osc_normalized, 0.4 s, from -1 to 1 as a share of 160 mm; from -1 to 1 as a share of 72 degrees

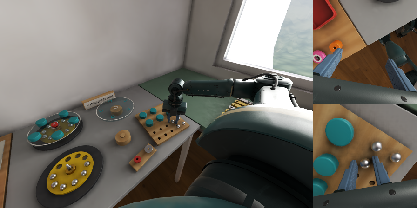R 377 -415 29, 1 -1 -100, -80 -60 0, 30. L 300 240 185, 0 0 -100, -69 -72 1, 88. Base. Head -41 38. Camera 95 -56 490, 60 -52 -61, -65 -76 0

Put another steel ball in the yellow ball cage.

[0.001, 0.000, -0.002, 0.000, 0.000, 0.000, 0.74, 0.000, 0.000, 0.000, 0.000, 0.000, 0.000, -0.61, 0.000, 0.000, 0.000, 0.000, 0.000]
